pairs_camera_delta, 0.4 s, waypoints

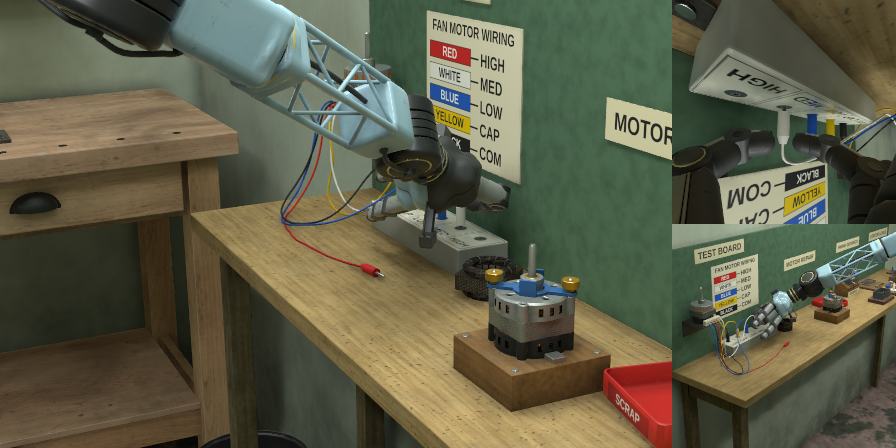R 179 -29 1598, 35 27 90, -92 -9 38, 17, tips 0 -22 158, 30 124 157, 0 19 160, -30 122 159. Camera 522, -3 -96 -29

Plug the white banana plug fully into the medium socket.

position x=+0 y=+0 z=+0 rotation rx=+0.0 ry=-0.1 rz=+0.0 grip=-1 thumb thumb_x=+0 thumb_y=+0 thumb_z=+0 index index_x=+0 index_y=+0 index_z=+0 middle middle_x=+0 middle_y=+1 middle_z=-1 ring ring_x=+0 ring_y=+3 ring_z=-3
